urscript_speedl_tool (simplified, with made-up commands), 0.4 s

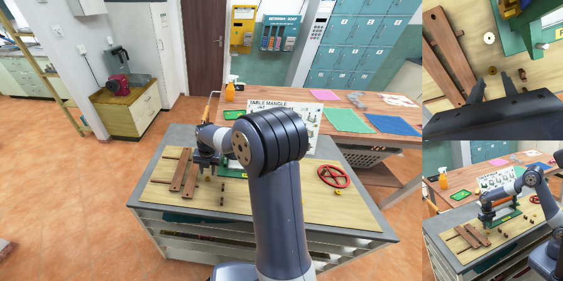R -16 587 457, 0 100 0, 99 0 -15, 39. Base. Camera 662, 0 66 75, 100 0 0

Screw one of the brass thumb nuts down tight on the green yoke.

speedl(in_tool([-0.001, 0.001, 0.061, 0.00, 0.00, -0.04]), a=5)
rq_move(164)
set_base([0.000, 0.000, 0.000])
